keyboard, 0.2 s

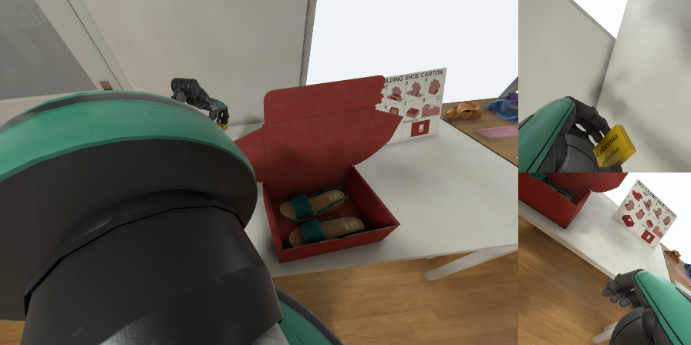R 541 389 -130, -1 100 9, -4 -9 99, 76, tips 15 1 124, 21 93 125, 4 92 126, -12 93 121, -27 94 107. L -190 389 644, -17 98 13, -61 0 -79, 35, tips 15 -20 124, 21 -70 126, 4 -70 125, -12 -64 122, -28 -66 109. Base. Head 58 45. Camera 1352, -4 73 68, 100 6 0

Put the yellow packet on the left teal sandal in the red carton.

L> x16 B 1 -10 2.2
